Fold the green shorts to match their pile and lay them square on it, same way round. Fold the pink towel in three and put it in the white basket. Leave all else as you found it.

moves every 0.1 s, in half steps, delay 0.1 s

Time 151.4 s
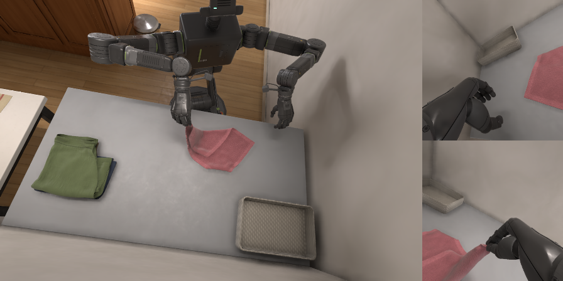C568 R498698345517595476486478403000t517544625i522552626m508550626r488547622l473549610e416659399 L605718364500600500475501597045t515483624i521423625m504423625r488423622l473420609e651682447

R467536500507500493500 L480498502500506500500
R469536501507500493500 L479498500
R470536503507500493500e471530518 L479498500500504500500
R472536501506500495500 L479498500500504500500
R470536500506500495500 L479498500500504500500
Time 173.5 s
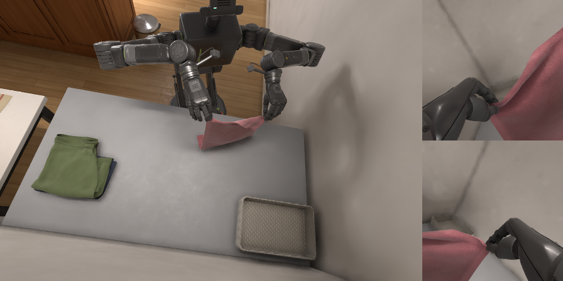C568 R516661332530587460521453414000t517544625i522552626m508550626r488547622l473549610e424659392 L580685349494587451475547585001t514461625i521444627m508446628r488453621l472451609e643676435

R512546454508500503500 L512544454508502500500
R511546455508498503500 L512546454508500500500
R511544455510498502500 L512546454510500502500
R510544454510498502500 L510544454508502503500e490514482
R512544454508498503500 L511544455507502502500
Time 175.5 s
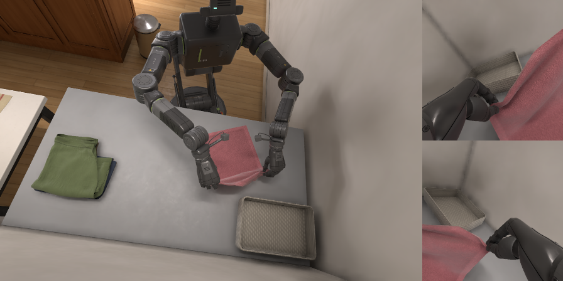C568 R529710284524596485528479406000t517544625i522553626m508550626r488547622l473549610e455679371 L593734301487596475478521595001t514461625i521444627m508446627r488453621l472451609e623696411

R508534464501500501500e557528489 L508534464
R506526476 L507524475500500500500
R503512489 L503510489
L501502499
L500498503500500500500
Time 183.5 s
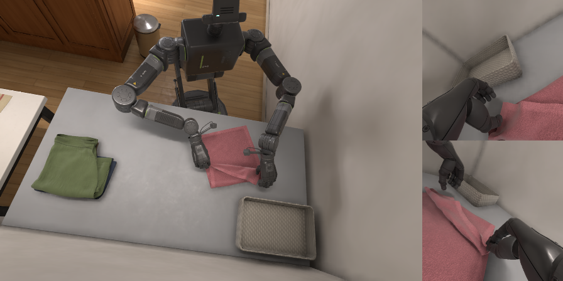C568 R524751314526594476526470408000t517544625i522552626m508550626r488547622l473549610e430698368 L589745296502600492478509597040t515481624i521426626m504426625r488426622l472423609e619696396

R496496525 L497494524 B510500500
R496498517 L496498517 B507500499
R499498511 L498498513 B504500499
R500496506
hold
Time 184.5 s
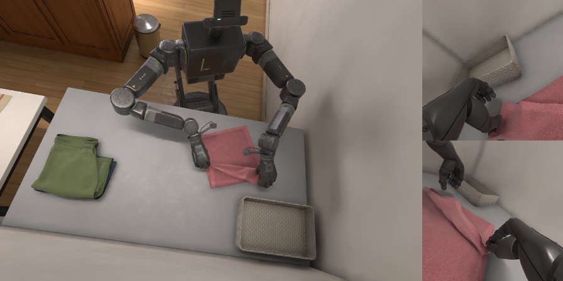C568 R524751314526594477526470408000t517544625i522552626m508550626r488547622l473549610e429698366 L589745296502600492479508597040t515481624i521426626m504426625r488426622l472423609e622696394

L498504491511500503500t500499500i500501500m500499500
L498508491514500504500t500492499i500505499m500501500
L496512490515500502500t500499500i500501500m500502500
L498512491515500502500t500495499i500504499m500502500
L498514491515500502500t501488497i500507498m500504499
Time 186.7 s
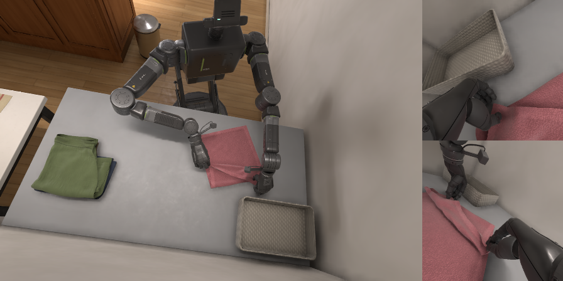C568 R524751314526594477526470408000t517544625i522552626m508550626r488547622l473549610e429698366 L587756292495597522479477595030t515476624i521431625m504430625r488430622l472428609e592700383

L501500507t500495500i500504500m500505500r500505500l500505500
L500500508503500500500
L501500510t500495500i500504500m500505500r500505500l500505500
L500500508503500500500t500495500i500504500m500505500r500505500l501505500
L501500510503500500500i500504500m500505500r500505500l501505500
L498500510504500502500t500495500i500504500m500506500r500505500l500505500
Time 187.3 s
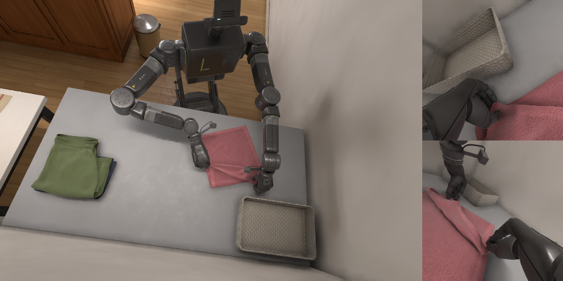C568 R524751314526594477526470408000t517544625i522552626m508550626r488547622l473549610e429698366 L587756293495597524479476595019t515471625i521436625m504437626r488437622l472435609e591700383

L500500508t500495500i500504501m500506500r500505500l500505500
L500500508t499495500i500504501m500506500r500505500l500505500
L501498510t500494500i500505500m500506500r500505500l500505500
L501500510t500493499i500507499m500506499r500505500l500505500
L501500510t500493499i500507499m500506499r500505500l500505500
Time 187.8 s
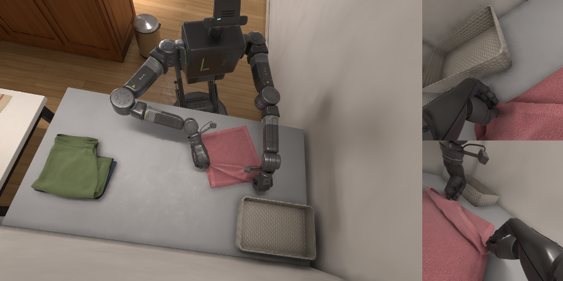C568 R524751314526594477526470408000t517544625i522552626m508550626r488547622l473549610e429698366 L587756294494597526479474594006t515465625i521443626m504446626r488445622l472443609e592700383

Lt500493499i500507499m500506499r500505500l500505500
L501500507t500498499i500507498r500505500l500505500
Li500507498
Lt502480493i499509496m501506497
Lt504465485i498516493m501509495
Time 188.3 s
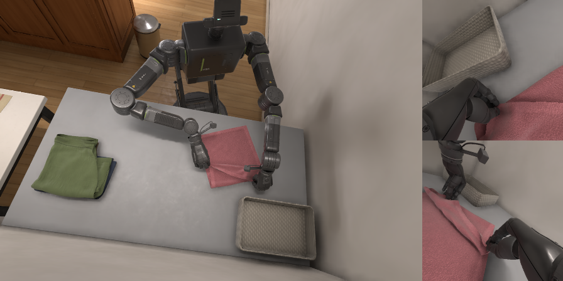C568 R524751314526594477526470408000t517544625i522552626m508550626r488547622l473549610e429698366 L587756295494596526479474594000t515465625i522449625m503451626r488453622l472451609e595700384

Lt506456476i497520489m502512493
Lt507463479
Li501521489m502509494
hold
Li497521489m502510494
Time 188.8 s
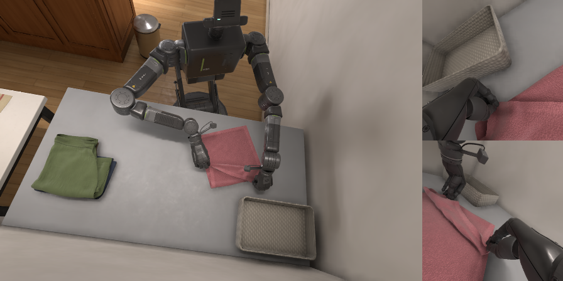C568 R524751314526594477526470408000t517544625i522552626m508550626r488547622l473549610e429698366 L587756295494596526479474594000t513452622i521450625m504453625r488453622l472451609e595700384

hold
hold
L501498504
L501492504497500500500i497520490
L503486506496500498500
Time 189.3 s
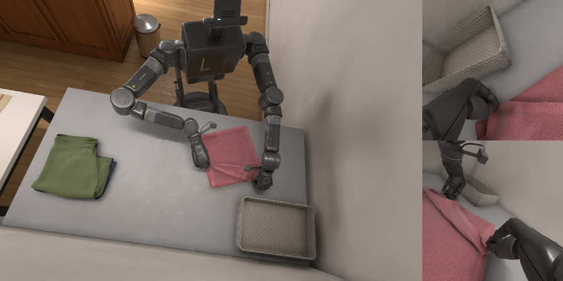C568 R524751314526594477526470408000t517544625i522552626m508550626r488547622l473549610e429698366 L587756295494597526479474594000t513449621i522451625m502453625r488453622l472451609e596700384

L503480506493500498500i497520490
L502474509493500498500m503511494
L501472510492500500500t507472482
L501472510492500500500i497521489
L501478507493500498500i497521489e522486507
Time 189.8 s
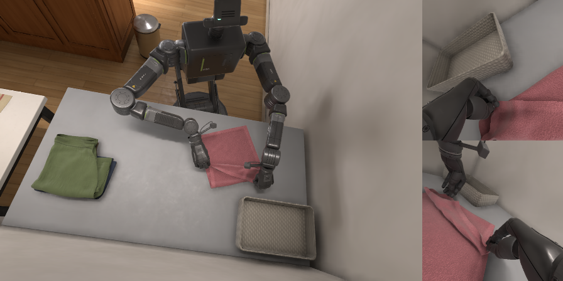C568 R524751314526594477526470408000t517544625i522552626m508550626r488547622l473549610e429698366 L587751296496598520479480596000t514448621i522451625m503452625r488453622l472451609e606699387

L501484504494500500500
L501490504
hold
Lt502501501i498503499m501500499r500496500l500496500
Lt501504501i500502500m500500499
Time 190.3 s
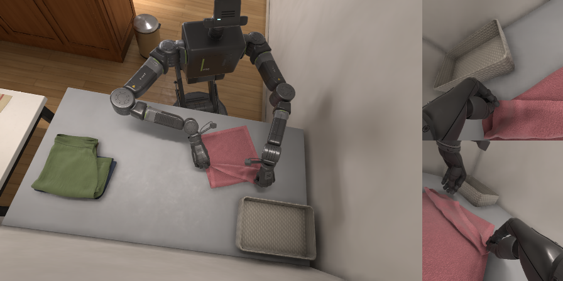C568 R524751314526594477526470408000t517544625i522552626m508550626r488547622l473549610e429698366 L587749296496599517479483596000t514448621i522451625m504452626r488453622l472451609e609697387

Lt500505501i500501500m500499500
Lt500504500i500503499
Lt499507501i500499500m500498501
L500498500t499506501i501500500
Lt499504500i500501500m499498500
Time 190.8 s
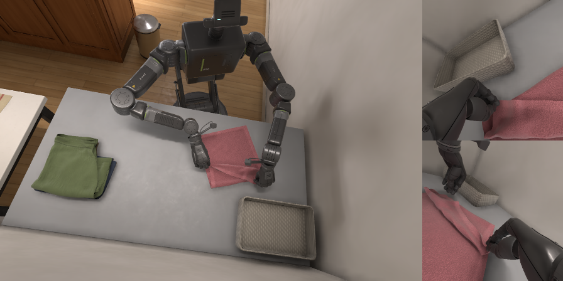C568 R524751314526594477526470408000t517544625i522552626m508550626r488547622l473549610e429698366 L587749296496599517479483596000t514451621i523449626m504451625r488449622l472447609e608697387

Lt498504500i500501500
hold
Lt498504501m500498501
Lt498504501i500499500
L500498506t498507501i501497501m500496502r500498500l500498500
L500498508t498516502i502489502m499488502r499491500l498490501
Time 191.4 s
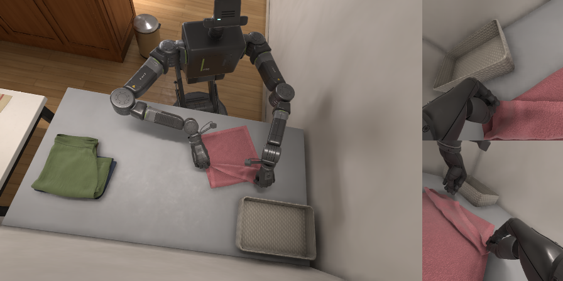C568 R524751314526594477526470408000t517544625i522552626m508550626r488547622l473549610e429698366 L587749296496599517479483596000t514453619i524450626m503452624r488449622l472447609e608697387

L501498513499498499500t497526502i501478503m498482503r500481500l499485501
L501498513t499524501i500478501m500480501l500485500
L499496511497498500500t501514501i499484500m501486499l501490499
L499496511497498500500i499493498m501492499r500494500l501492499
L498498513497498500500t501501501i498498498
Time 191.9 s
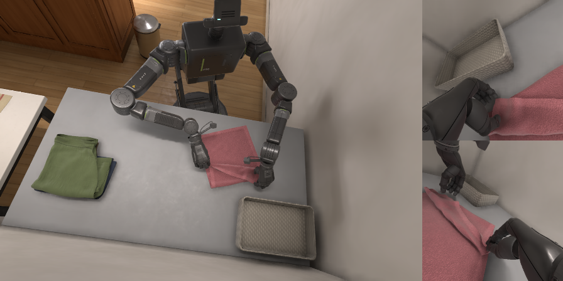C568 R524751314526594477526470408000t517544625i522552626m508550626r488547622l473549610e429698366 L587749298497599515478484596038t512480622i524427628m503428626r488430622l472429610e611697388

L498498513497498500500t501500501l501497500
L499498511497498500500t501499501i499500499m501500500
L499498511497498500500t501499501
L501502510
L501510507t501499501i499501499m500501499
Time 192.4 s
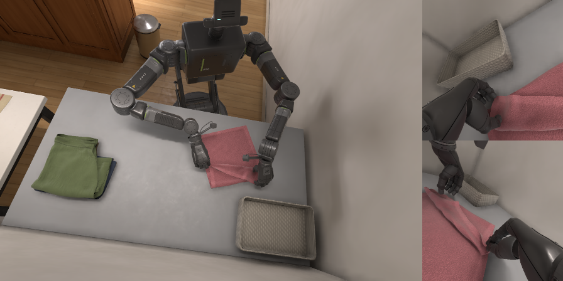C568 R524751314526594477526470408000t517544625i522552626m508550626r488547622l473549610e429698366 L586749300497599513476487596039t514480624i522426626m504426626r487427622l473424609e615697390

L500518503t501499501
L500522503
L500522503
L500520503
L501514501
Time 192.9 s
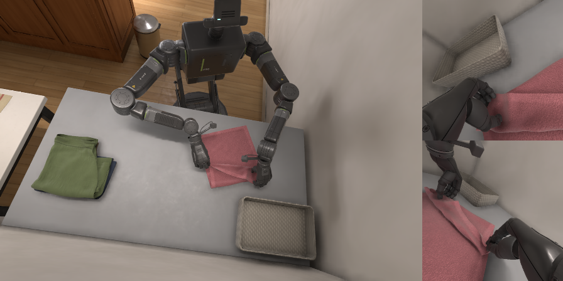C568 R524751314526594477526470408000t517544625i522552626m508550626r488547622l473549610e429698366 L586754300497599513476486596037t515479625i521427625m504427625r487427622l473424609e615699390

hold
hold
hold
L500500506497500500500t501494500i500504501m500504501r500506500l500504500
L500500508494500500500i500504500m500504500
L499500511493500498500t500494500i500505500m500505500r500506500l500504500
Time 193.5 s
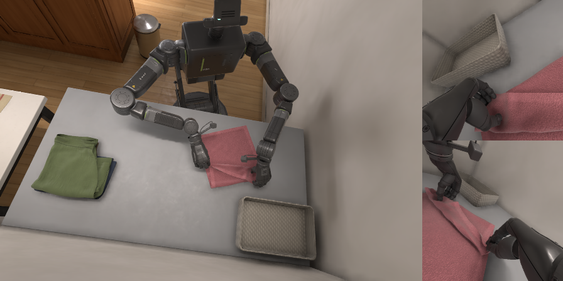C568 R524751314526594477526470408000t517544625i522552626m508550626r488547622l473549610e429698366 L586756300497599512476488596033t515477625i521429626m504429626r487430622l472427609e615700390

L499498511493500498500t500495500i500506500m500505500r500506500l500505500
L498498510493498498500t500495500m500505500r500506500l500505500
L500498508490498498500t500495500i500506500m500505500r500506500l500505500
L499498511487500498500t500494500i500506500m500506500r500506500l500505500
L499498511487500498500t501493500i500507500m500506500r500506500l500506500e519496510
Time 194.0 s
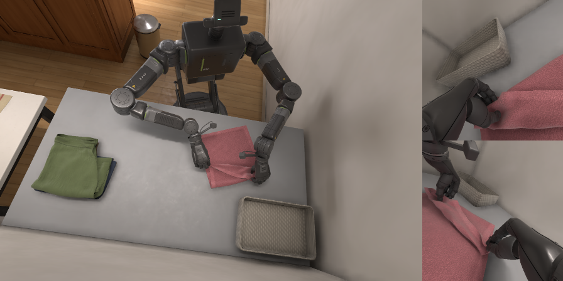C568 R524751314526594477526470408000t517544625i522552626m508550626r488547622l473549610e429698366 L585755302499600505475495597020t515471625i521437626m504437626r487439622l472434609e619700392

L499498511492500497500t500493499i500507499m500506499r500506499l500506500
L501500510496500498500t501492499i500508499m500506499r500507499l500506500
L500500508t501496499i500509499m500506500r500506500l500506500
L500500508497500500500i499503499m500506500r500505500l500506500
L500500508m500507499r500506500l500506500
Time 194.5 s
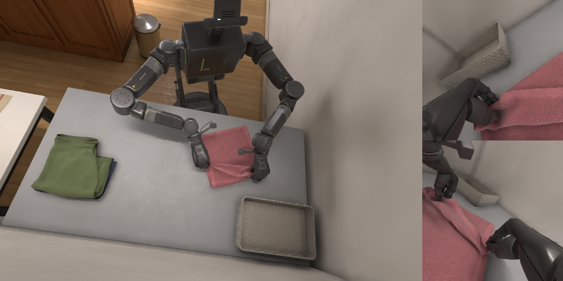C568 R524751314526594477526470408000t517544625i522552626m508550626r488547622l473549610e429698366 L585755304500600499475501597012t514470626i522442627m504443626r487448622l472444610e623700394

L500502508m501508499l501506500
L500502508t501494499i500504499m501503499r501502499
Lt502478493i500512496m501506496l501501499
Lt504464485i499519492m501510494
Lt506455477i498524489m501513493
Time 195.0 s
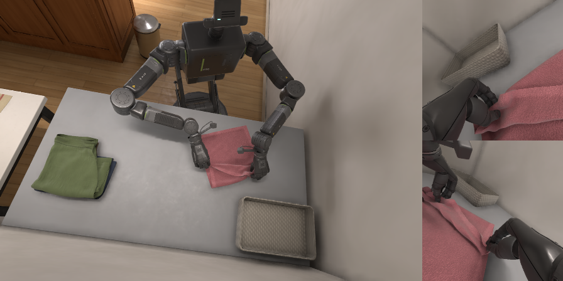C568 R524751314526594476526470408000t517544625i522552626m508550626r488547622l473549610e429698366 L585755305500600498475502597009t514469625i521444626m504446626r488451622l473450609e624700395

Ll499500500
Li498522490
L501500501m499514493r500502499
Lt506458478i498523489r500503499l500501500
hold
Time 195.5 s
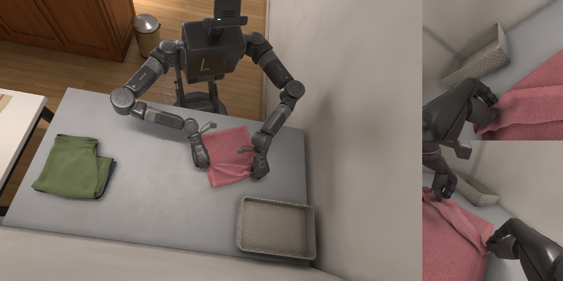C568 R524751314526594477526470408000t517544625i522552626m508550626r488547622l473549610e429698366 L585755305500600499475502597006t514466624i521444626m503446626r487451622l472450609e624700395

Lt507458478i498524489m504514493
hold
Lt506458478
L501498501
L501490501
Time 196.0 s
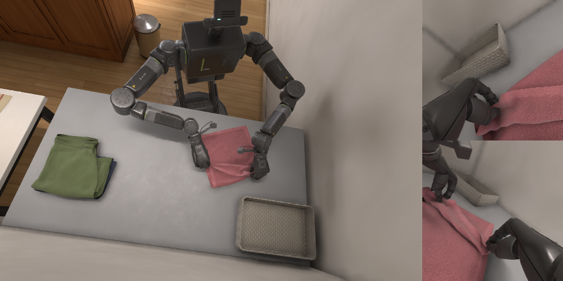C568 R524751314526594477526470408000t517544625i522552626m508550626r488547622l473549610e429698366 L585755305500600498475502597005t517466625i523445626m510446626r487453621l472451609e624700395

L504482502
L506470500497500500500
L508462500496502501500t504457477
L511458503494502503500
L515458505493504504500
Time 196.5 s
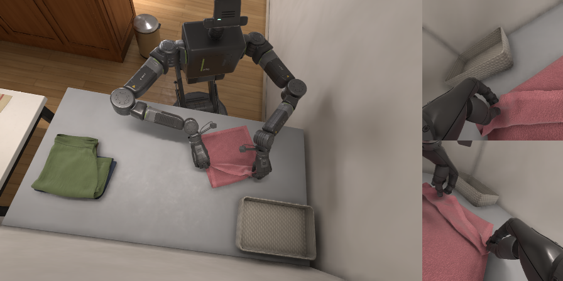C568 R524751314526594477526470408000t517544625i522552626m508550626r488547622l473549610e429698366 L586749305500600497476503597005t517465625i523445626m509446627r488453621l472451609e625698396

L517460507491504505500
L517462507493504507500
L515470508494502505500
L511480506496502504500e513490512
L507490505
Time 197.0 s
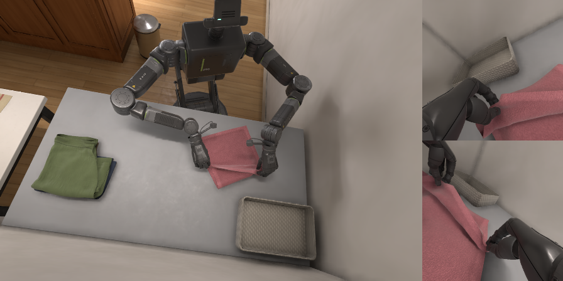C568 R524751314526594477526470408000t517544625i522552626m508550626r488547622l473549610e429698366 L590741306495599491478508597005t517465625i523445626m509446627r488453621l472451609e631695400

L503494503
hold
hold
hold
L503502497501498499500
L506510492506498500500
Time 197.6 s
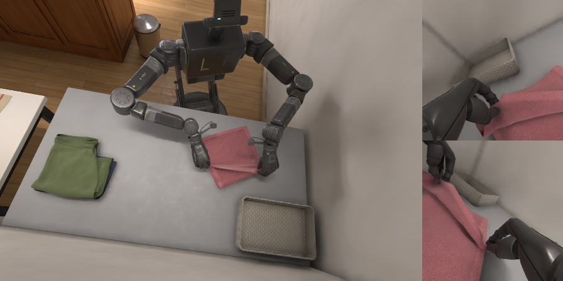C568 R524751314526594477526470408000t517544625i522552626m508550626r488547622l473549610e429698366 L590741306495599491478508597005t517465625i523445626m509446627r488453621l472451609e631694400

L508520485510498499500
L509526484513496499500
L508530485517496498500
L508532488517498498500
L505532488518498500500
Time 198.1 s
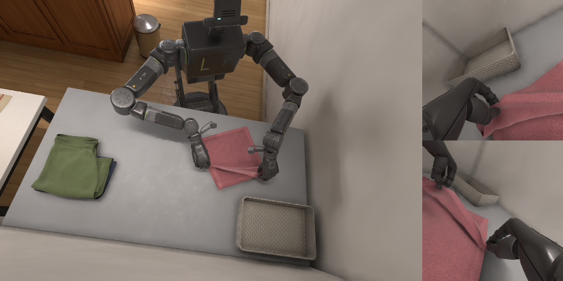C568 R524751314526594477526470408000t517544625i522552626m508550626r488547622l473549610e429698366 L591747302496600502476497597005t517466625i522445626m509446627r488453621l472451609e626696397

L508532491520498498500
L505528493518500500500
L503520497513500499500
L503510500507500499500
hold
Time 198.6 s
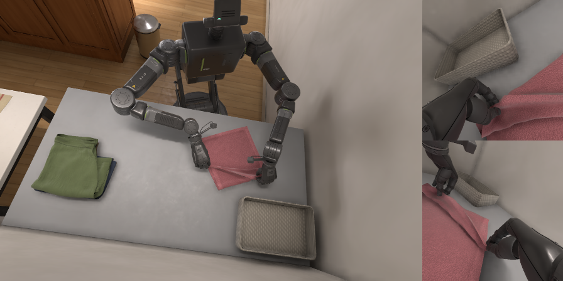C568 R524751314526594477526470408000t517544625i522552626m508550626r488547622l473549610e429698366 L592754300496599516475483595005t517466625i522446626m509446626r488453621l472451609e617699391

hold
hold
Lt503461480i497519490m496513493r500498501l500498501
L503496503t501479491i498506496m496502497r499491501l498492501
L504494502t499501498i499490499m497490499r499479502l499483501
L504494502499500501500t499510500i499486500m498485500r500485500l500482500
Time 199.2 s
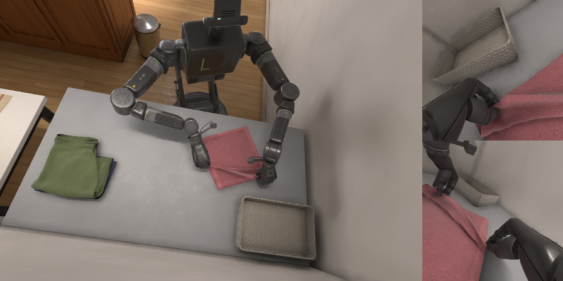C568 R524751314526594477526470408000t517544625i522552626m508550626r488547622l473549610e429698366 L592754300496599517475483595007t516466625i522443626m505444626r487447622l471446610e616699391

L503494500t499512500i499487500m498486499r501492499l501489500
L500494500i500493500m499493499r501494499l501493499
Lt500503500m500498500l501496499
L500492503i500501500m500501500
L500486503
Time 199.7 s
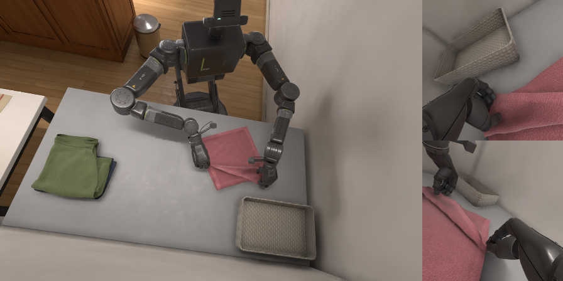C568 R524751314526594477526470408000t517544625i522552626m508550626r488547622l473549610e429698366 L593754300496599516475483595032t515477624i521430625m504430625r488431622l472428609e616699391

L500478503497500500500m500501500
L497472503496500498500
L496468501494500500500
L490470501494500500500
L486474499493500498500
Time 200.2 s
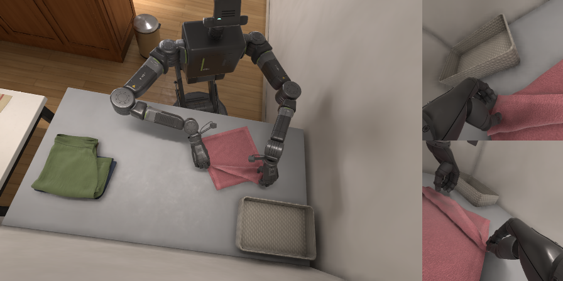C568 R524751314526594477526470408000t517544625i522552626m508550626r488547622l473549610e429698366 L592748300496599513475486596030t515476624i521431625m504431625r488430622l472428609e617696391

L475478499e490484498
L469482495494500500500
L469486495494500500500
L476492497496500498500
L486494499
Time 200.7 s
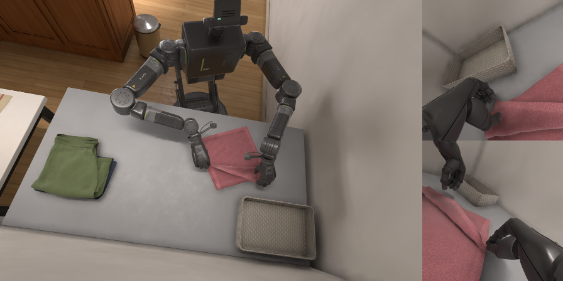C568 R524751314526594477526470408000t517544625i522552626m508550626r488547622l473549610e429698366 L586744298497600509475491596030t515476624i521431625m504431625r488430622l472428609e614694390

hold
hold
hold
Rt503535481i497479490m497490494r499503500l499502500 L502498514500502500500t500505500i500494500m500494500r500494500l500495500
R500496503t500513493i499495497m497502497r499511501l497510501 L501496528497504500500
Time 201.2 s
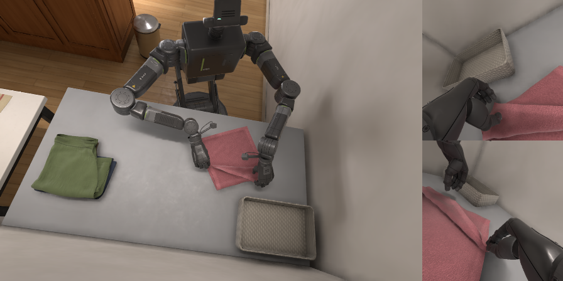C568 R524751314526594477526470408000t517544625i522552626m507550626r488547622l473549610e429698366 L584744298498600508475491597031t515476624i521431625m504431625r488430622l472428609e614694390

R501494504t499485500i501516501m499516500r499520501l498523501 L505494544497506500500r500496500
R500492506t499475500i499516499m500520500r500521500l501523500 L505492557497506500500
R500492506t499471500i498520498m500517500r501513499l502515499 L504492564497506500500
R498492507t499484500i499511499m500511500r501509499l502507499 L502494562497508500500e552494534
R498490510501498501500t500495500r500506499 L502496562497508500500e548494532
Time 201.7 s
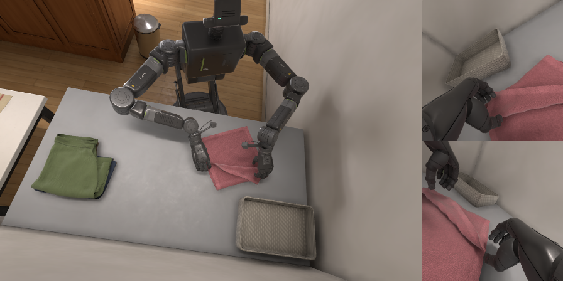C568 R524750315526594476526470408037t515520624i521573625m504571625r487570622l472575610e429698366 L585743310499600505480494598041t515481624i521425625m504425625r488425622l472423609e625693396

R497490511503494506500r500504500 L502498562497510500500e545496535
R498486515504490507500t500501500i500499500 L501498564497510500500
R499484523504490507500t500501500 L499498562497510500500
R497484530505490506500 L498500564497510500500
R495484534507490507500 L499498562497510500500
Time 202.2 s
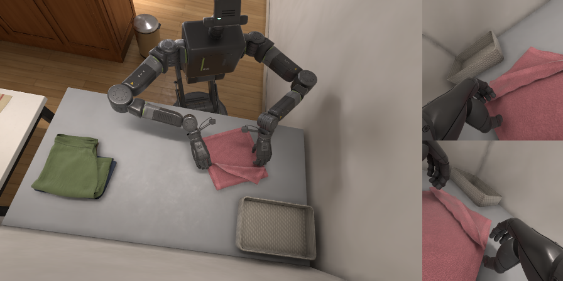C568 R523747319523595480533474409041t515518624i521575626m504575625r487575622l473577610e428695367 L585743325500600502488498599041t515481624i521425625m504425625r488425622l472423609e637693405

R494484538505490509500 L499498562497510500500
R495484539505490509500 L497498562497510500500
R493486541504490507500 L497498562497510500500e527496533
R495488542504488507500 L497498562497510500500e528496534
R496494541505488509500 L495498561496510501500e526500535
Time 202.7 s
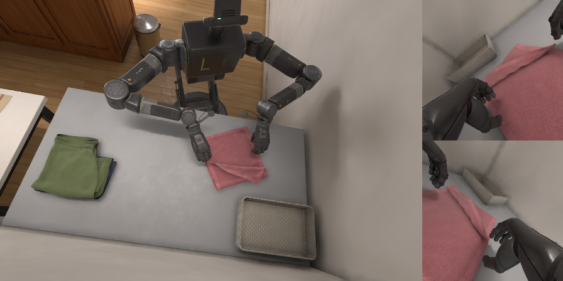C568 R521744329517598487543480412041t515519624i521575626m504575625r487575622l473577610e424690370 L584743342500600499498501600041t515481624i521425625m504425625r488425622l472423609e646693416

R496498541505488509500 L494502562497512500500e525504534
R496500541505488509500 L494502562499512501500e522504534
R496504544502486509500 L494508559499512501500e518506532
R497504545502486509500 L491508559497512500500
R496508549504486510500 L492514560497512500500
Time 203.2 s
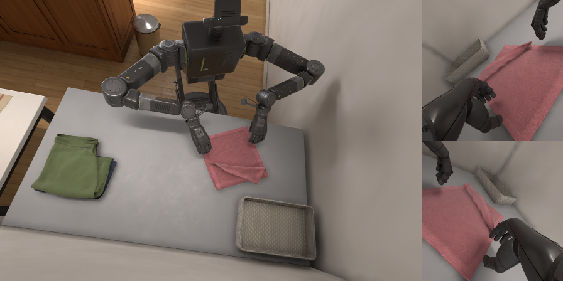C568 R520745339512599491553486416041t515519624i521575626m504575625r487575622l473577610e423689371 L582744355499600496507504600041t515481624i521425625m504425625r488425622l472423609e651694423

R497512551504486510500 L491516559499512501500
R497514551502486509500 L491516556499512501500
R498512542504488507500 L492514548497510500500
R497508532503492506500 L492510536497508500500
L495506521
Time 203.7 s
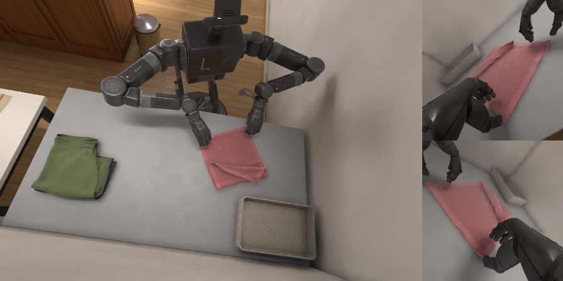C568 R519748350505600495563493423041t515519624i521575626m504575625r487575622l473577610e422689371 L580748368499600494517506598041t515481624i521425625m504425625r488425622l472423609e655697431

R500502508
hold
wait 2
L500496503
hold
R500502500 L501502501
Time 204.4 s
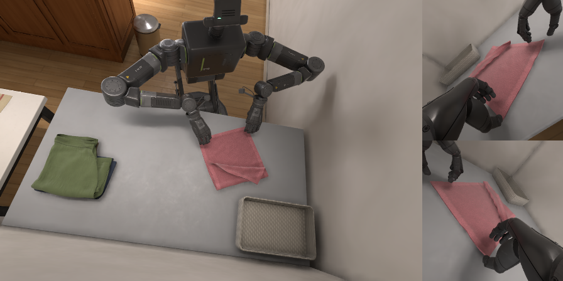C568 R519749352504600495564494423041t515519624i521575626m504575625r487575622l473577610e423689371 L579749370499600494518506598041t515481624i521425625m504425625r488425622l472423609e656698433

R500506500 L500508500
R501514499 L499514501500498500500
R502518496 L497518503
R502520496e506504495 L497520503500498500500
R500520497 L499520501500496500500e497506494
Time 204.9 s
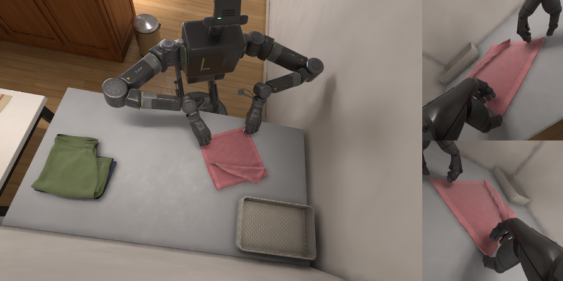C568 R519752351504600495564494423041t515519624i521575626m504575625r487575622l473577610e423690371 L579752370499600494517506598041t515481624i521425625m504425625r488425622l472423609e655699432

R500520497 L499520501
R500520497 L500518503500498500500
R501516499 L500516503
R501510499500498500500 L501510501500498500500
L499506501
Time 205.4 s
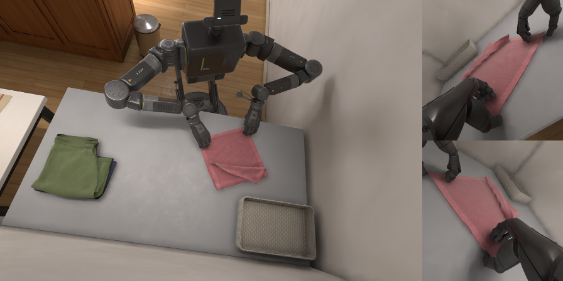C568 R519757350504600495564494423041t515519624i521575625m504575625r487575622l473577610e424692370 L579757370499600494515506599041t515481624i521425625m504425625r488425622l472423609e655701432

hold
hold
hold
Rt500505500i500495500m500495500r500495500l500497500 Lt501495500i500505500m500505500r500506500l500506500
hold
Ri500494500m500495500r500495500 Li500505500m500505500r500506500l500506500
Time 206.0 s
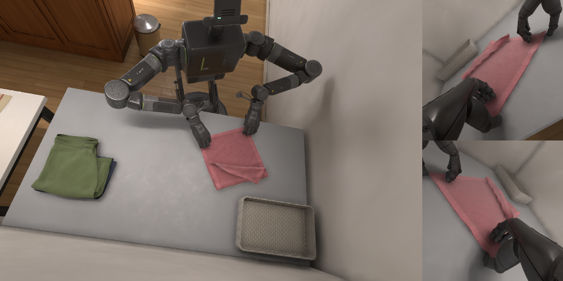C568 R519757350504600495564494424038t515520624i521572626m504573626r487573622l473575610e424692370 L579757370499600494515506599038t514480624i521427625m504427625r488428622l472426609e655702431

Rt500505500i500494500m500495500r500495500l500497500 Lt500495500i500505500m500505500r500506500l500505500
Rt500505500i500494500m500495500r500495500l500497500 Li500505500m500505500r500506500l500505500
Rt500505500i500494500m500495500r500495500l500496500 Lt500496500i500505500m500505500r500506500l500505500
Rt500506500i500494500m500495500r500495500l500495500 Lt500495500i500505500m500505500r500506500l500505500
Rt500506500i500493500m500494500r500495500 Lt501495500i500506500m500505500r500506500l500505500
